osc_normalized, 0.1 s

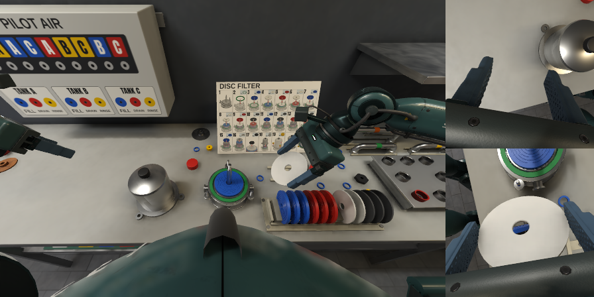R 372 -173 208, 0 46 -89, 100 0 0, 97. L 379 398 271, 38 -17 -91, -42 -91 0, 61. Base. Head 0 47. Camera 109 0 558, 68 0 -73, 0 -100 0

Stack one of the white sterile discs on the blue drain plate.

[0.037, 0.135, -0.007, 0.178, 0.000, 0.004, -0.59, 0.000, 0.000, 0.000, 0.000, 0.000, 0.000, -0.10, 0.000, 0.000, 0.000, 0.000, 0.000]
